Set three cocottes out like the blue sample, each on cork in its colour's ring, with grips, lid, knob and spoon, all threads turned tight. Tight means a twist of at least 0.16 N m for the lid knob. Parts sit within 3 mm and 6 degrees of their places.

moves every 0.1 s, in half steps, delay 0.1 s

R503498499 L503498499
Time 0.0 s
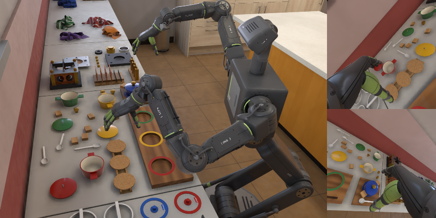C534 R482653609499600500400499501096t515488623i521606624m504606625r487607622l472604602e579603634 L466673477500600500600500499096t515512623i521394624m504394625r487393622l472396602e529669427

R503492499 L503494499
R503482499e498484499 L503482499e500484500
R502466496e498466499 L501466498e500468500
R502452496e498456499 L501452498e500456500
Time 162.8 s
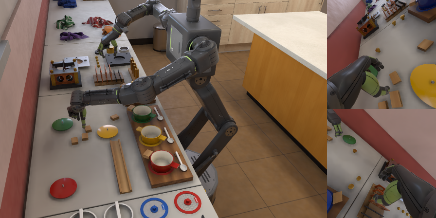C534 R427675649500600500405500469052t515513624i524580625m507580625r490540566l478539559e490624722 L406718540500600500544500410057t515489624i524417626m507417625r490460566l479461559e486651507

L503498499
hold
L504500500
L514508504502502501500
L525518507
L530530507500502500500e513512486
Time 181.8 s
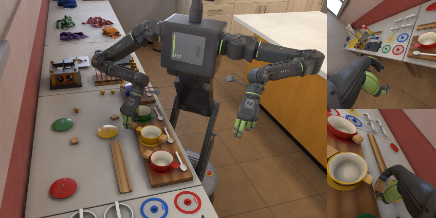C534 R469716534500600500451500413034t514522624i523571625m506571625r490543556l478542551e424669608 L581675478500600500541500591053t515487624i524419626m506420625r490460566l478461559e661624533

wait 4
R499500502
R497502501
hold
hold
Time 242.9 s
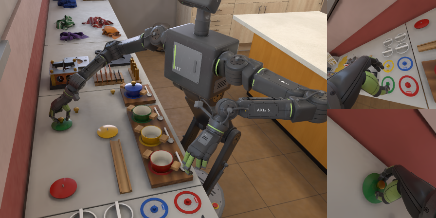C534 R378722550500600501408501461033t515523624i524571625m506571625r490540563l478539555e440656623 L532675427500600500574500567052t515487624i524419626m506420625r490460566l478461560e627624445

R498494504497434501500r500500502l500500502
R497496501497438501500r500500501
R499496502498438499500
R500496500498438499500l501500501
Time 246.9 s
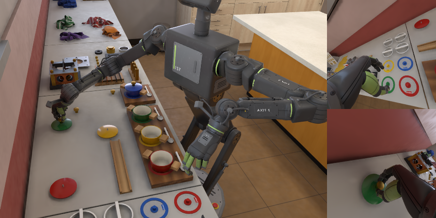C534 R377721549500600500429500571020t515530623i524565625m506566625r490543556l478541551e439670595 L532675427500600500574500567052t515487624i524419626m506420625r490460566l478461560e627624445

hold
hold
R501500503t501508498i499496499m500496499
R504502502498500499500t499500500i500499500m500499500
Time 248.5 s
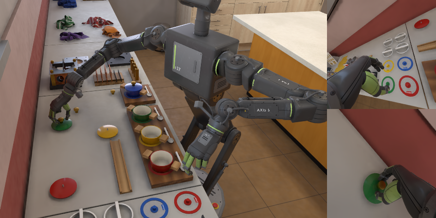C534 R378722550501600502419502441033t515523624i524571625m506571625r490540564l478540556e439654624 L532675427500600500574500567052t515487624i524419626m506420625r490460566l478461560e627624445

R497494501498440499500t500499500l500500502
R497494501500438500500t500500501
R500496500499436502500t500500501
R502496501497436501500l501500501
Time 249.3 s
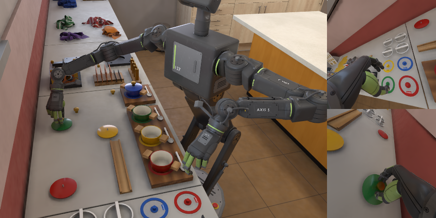C534 R377721550500600501516501401034t515522625i524571625m506571625r490540566l479539559e433656608 L532675427500600500574500567052t515487624i524419626m506420625r490460566l478461560e627624445

R502496501497468501500
R503498503500488500500
hold
R501498503
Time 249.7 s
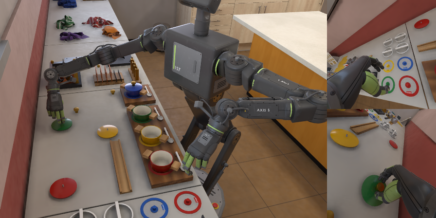C534 R378721550500600500530500405034t515522625i524571625m506571625r490540566l479539559e432656603 L532675427500600500574500567052t515487624i524419626m506420625r490460566l478461560e627624445

hold
R500498500t500509500i500493500m500492500
R497496501t500511500i500490500m500489500
R494492504t500502500i500498501m500498500
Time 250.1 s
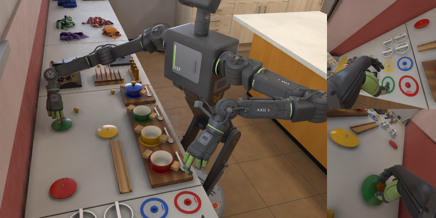C534 R377721550500600500530500405026t515526625i524567625m506567625r490540566l479539559e432656603 L532675427500600500574500567052t515487624i524419626m506420625r490460566l478461560e627624445

Rt500505498i499502500m500500499r500500499l500500499
R499498502t501513495i499498498m500496497r500500497l500500497
R502500501t502519494i499493497m500492496
R503502499502504501500t501516495r500500497l501500497
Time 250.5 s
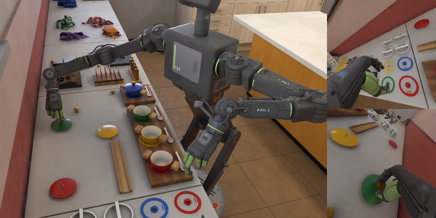C534 R376721550500600500530500405021t515530624i524566625m506566625r490540564l479539557e432656602 L532675427500600500574500567052t515487624i524419626m506420625r490460566l478461560e627624445

R503504499502518501500t501517495i499492498m499490497r500500497
R502506501500538500500m499491497r500500497l501501498
R503508503500564500500r500500497l500501498
R503508503502584501500r500500497l500500498
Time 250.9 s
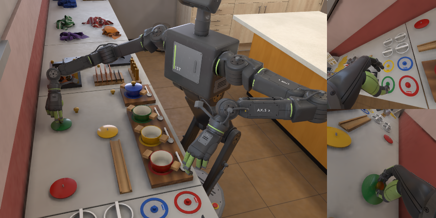C534 R376721550500600500509500400020t515530624i524565624m506565624r490540561l479540555e433657607 L532675427500600500574500567052t515487624i524419626m506420625r490460566l478461560e627624445

R503506503502590501500l500500498
R502506505501588503500
R503508508504580506500r500501498l500501499
R504508506506578507500
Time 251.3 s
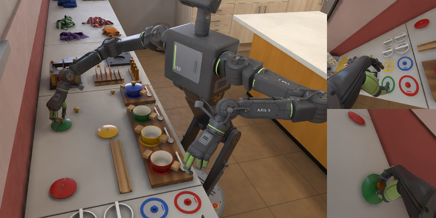C534 R377721550498600502442501418020t515530624i524565624m506565624r490540558l479540552e438652624 L532675427500600500574500567052t515487624i524419626m506420625r490460566l478461560e627624445

R505508502502594501500
R504508502495608496500r499502499l500501499
R504508502495608498500
R504508502497598501500
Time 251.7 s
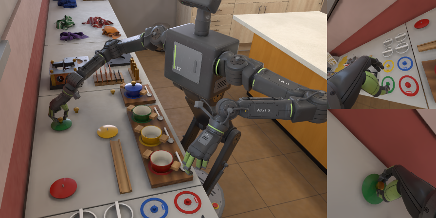C534 R377721550500600500403501477020t514531624i524565624m506566624r490542556l478542551e439658620 L532675427500600500574500567052t515487624i524419626m506420625r490460566l478461560e627624445

R504508502502592501500
R505506502503592499500
R505506502503594499500
R505506502503594499500t504516495r500501500
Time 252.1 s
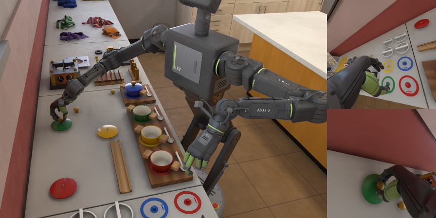C534 R377721549500600499411500545020t514531624i524565624m506566624r490542556l478542551e439668605 L532675427500600500574500567052t515487624i524419626m506420625r490460566l478461560e627624445

R505506502503572499500
R505506502503534499500
hold
R505506504501502498500
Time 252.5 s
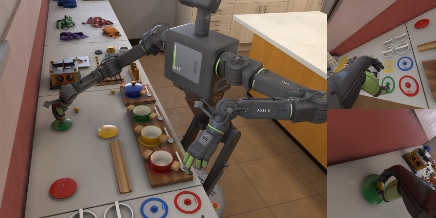C534 R377721549500600500429500571020t515531624i524565625m506566624r490543556l478542551e439670595 L532675427500600500574500567052t515487624i524419626m506420625r490460566l478461560e627624445

hold
R501500503500500500500t501508498i499496499m500495499
R504502502t499500500i500499500m500500501
R505504502t500498500i500502500m500502500
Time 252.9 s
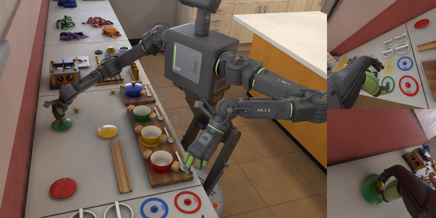C534 R377721549500600500430500571021t515530624i524566625m506566625r490543556l478542551e439670595 L532675427500600500574500567052t515487624i524419626m506420625r490460566l478461560e627624445

Rt500496500i500504500m500504499
R503502503501480498500m500503499
R501500503499440497500
R501498503498412499500t500498500r500500501l500500501
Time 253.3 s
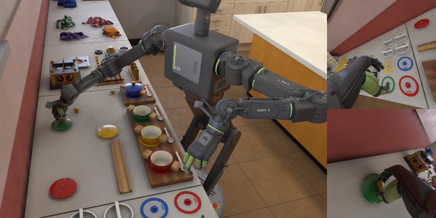C534 R377722549501600500421500562028t515527624i524570625m506570624r490543556l478542551e439670597 L532675427500600500574500567052t515487624i524419626m506420625r490460566l478461560e627624445

R503498503498404499500t500497500r500499502l500498504
R503498503498402499500m500501501r500498506l500499503e502454584
R501498503498400499500t500498501i500501501r500499504l501499505
R499496502498406499500l500500503
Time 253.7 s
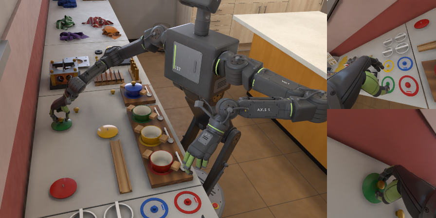C534 R378722550501600501401501485032t515523624i524570625m506571625r490541561l478540555e440661619 L532675427500600500574500567052t515487624i524419626m506420625r490460566l478461560e627624445

R500496500497416501500t500499500r500500502l500500502
R502496501497422501500l500500502e491456525
R501496503498428499500r500500502
R498494504498434499500r500500502
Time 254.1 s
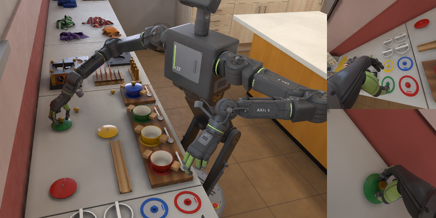C534 R378722550500600502427501432034t515523624i524571626m506571625r490541563l478540558e439652624 L532675427500600500574500567052t515487624i524419626m506420625r490460566l478461560e627624445

R499496502498436499500r500500502
R499496502497436501500l501499501
R500494500497436501500r500499501
R501496498498432499500r500499501
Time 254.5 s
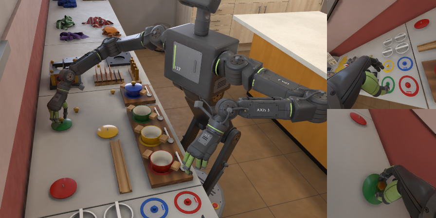C534 R377722550500600501466501406034t515523624i524571626m506571625r490541565l479539559e437653621 L532675427500600500574500567052t515487624i524419626m506420625r490460566l478461560e627624445

R501496498498422499500
R502496501499414502500
R502494501499432502500
R503496499500458500500
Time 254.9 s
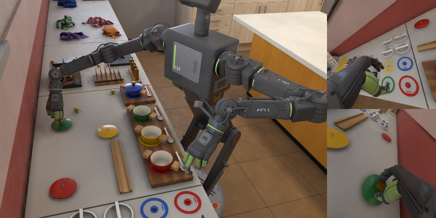C534 R377721550500600500517500401034t515522624i524571626m506571625r490540566l479539559e434657610 L532675427500600500574500567052t515487624i524419626m506420625r490460566l478461560e627624445

R504498502500480500500
R503498503
hold
hold
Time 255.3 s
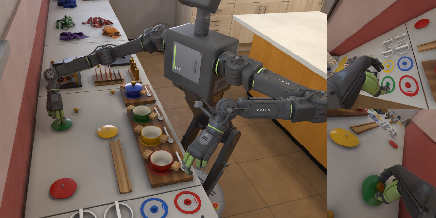C534 R377721550500600500530500405034t515522624i524571626m506571625r490540566l479539559e432657603 L532675427500600500574500567052t515487624i524419626m506420625r490460566l478461560e627624445

Rt500502501i500495500m501496500
R497496501t500511501i500494500m501489500
R494494504t500511500i500493500
R496494505t500501500i500493500m500494500
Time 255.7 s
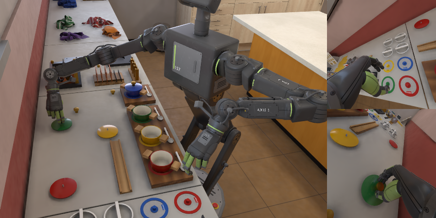C534 R377721550500600500530500405023t515528625i524565626m507565626r490540566l479539559e432656602 L532675427500600500574500567052t515487624i524419626m506420625r490460566l478461560e627624445

Rt500506498i499497499m499496498
R499500502t501515495i499495498m499493496r500500498l500500498
R500502500t502524492i498493497m499491495r500500497
R502502501502512501500i499492497m499490496r500500497l501500497
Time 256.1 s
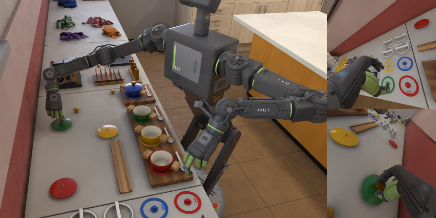C534 R376721550500600500530500405021t515528625i524563625m506564625r490540565l479539558e432656601 L532675427500600500574500567052t515487624i524419626m506420625r490460566l478461560e627624445

R502504501502530501500r500500497
R503508503500554500500m500490496r500500497l501501497
R503506503500576500500t502520494r500500497
R504506502502590501500i498491498r500500497l500500498
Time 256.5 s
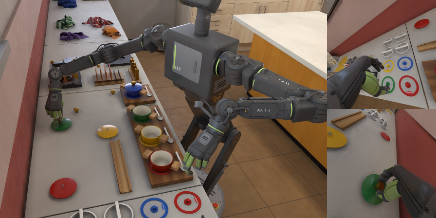C534 R376721550500600501492501400019t514529624i525563625m506564625r490540560l479540555e436657614 L532675427500600500574500567052t515487624i524419626m506420625r490460566l478461560e627624445

R505506502502592501500r500501497l500500498
R505508504502584505500
R506508507506578507500
R507508505505586502500r500501498l500501499
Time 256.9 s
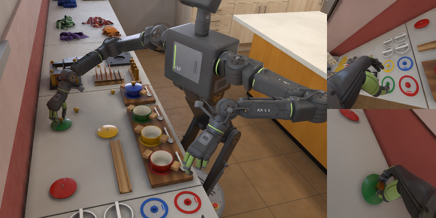C534 R376721550498600502440500420019t514530624i524563625m506564625r490541558l479540553e438653623 L532675427500600500574500567052t515487624i524419626m506420625r490460566l478461560e627624445

R506508501497602497500
R504506500493606497500
R504508500498600499500t505520494m500489496r499502499l500501499
R504508500502594501500
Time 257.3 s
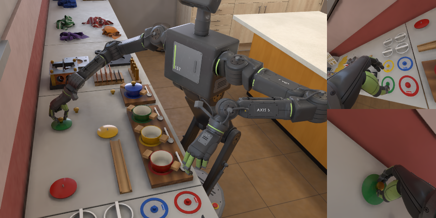C534 R377721550500600500401500488019t513529624i524563625m506565625r490542556l478541551e440660619 L532675427500600500574500567052t515487624i524419626m506420625r490460566l478461560e627624445

R504506500502592501500
R504506500503592499500
R504506500503594499500
R507506499503584499500
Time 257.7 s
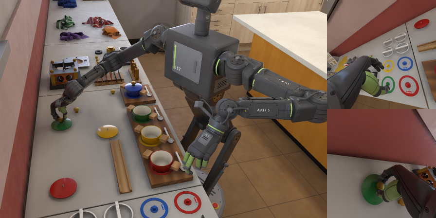C534 R377721550500600500416500554019t513530624i524563625m507565625r490543556l478542551e439669602 L532675427500600500574500567052t515487624i524419626m506420625r490460566l478461560e627624445

R507506499501550498500
R506506501501518498500
hold
hold
